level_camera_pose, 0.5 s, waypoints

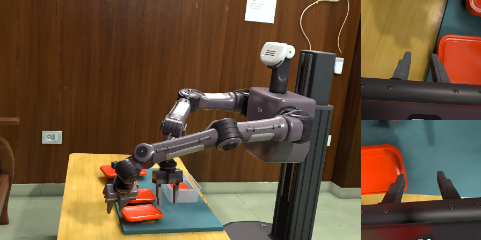R 12 671 1584, 8 99 -15, 90 0 44, 56. L -174 677 1488, -22 87 45, 90 0 44, 34. Base. Camera 751, 2 21 98, 100 -9 0
R503668646508599485590500544056 L456669622478587545590500544034 B500500500

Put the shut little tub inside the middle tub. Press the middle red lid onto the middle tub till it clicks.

R503670646508599485590500544039
